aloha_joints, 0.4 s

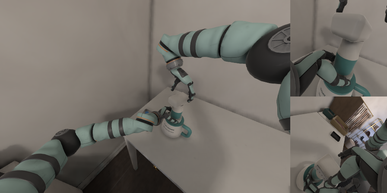R joints 135 32 -128 57 -103 153 -70, 544 -158 264, 0 0 -100, -80 -61 0, 80, tips 13 -7 104, 18 85 106, 4 85 105. L joints 73 26 -63 98 33 -50 134, 540 -157 119, 0 -87 -50, -100 0 0, 59, tips 12 -4 105, 18 -76 105, 3 -76 105. Torso joints 173. Base. Head 0 26. Camera 203 0 520, 78 0 -62, 0 -100 0
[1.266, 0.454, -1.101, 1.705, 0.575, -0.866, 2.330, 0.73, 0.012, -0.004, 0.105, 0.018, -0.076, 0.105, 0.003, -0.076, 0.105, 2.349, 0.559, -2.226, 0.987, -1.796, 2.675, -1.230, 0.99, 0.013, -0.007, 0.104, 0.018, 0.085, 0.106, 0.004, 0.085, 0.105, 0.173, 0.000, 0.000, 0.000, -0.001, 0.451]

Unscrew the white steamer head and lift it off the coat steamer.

[1.265, 0.453, -1.100, 1.709, 0.573, -0.869, 2.332, 0.55, 0.017, -0.051, 0.091, 0.017, -0.044, 0.099, 0.003, -0.059, 0.102, 2.172, 0.711, -1.950, 0.880, -1.583, 2.648, -0.342, 0.99, 0.013, -0.007, 0.104, 0.018, 0.085, 0.105, 0.004, 0.086, 0.105, 0.173, 0.000, 0.000, 0.000, 0.000, 0.451]
